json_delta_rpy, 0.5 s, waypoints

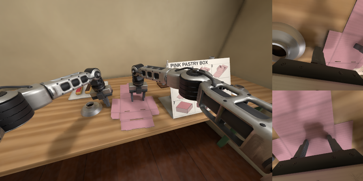R 602 -120 15, 1 0 -100, -6 -100 0, 64. L 581 75 21, -1 -19 -98, -5 -98 19, 0. Base. Camera 125 -17 414, 82 -16 -56, -19 -98 0

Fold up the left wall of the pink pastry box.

{"right": {"position": {"x": -0.7, "y": 1.2, "z": -12.0}, "rotation": {"roll": -0.1, "pitch": 0.3, "yaw": 0.0}, "grip": 0.59}, "left": {"position": {"x": 0.0, "y": -16.0, "z": -5.8}, "rotation": {"roll": -4.9, "pitch": 0.4, "yaw": 0.1}}}
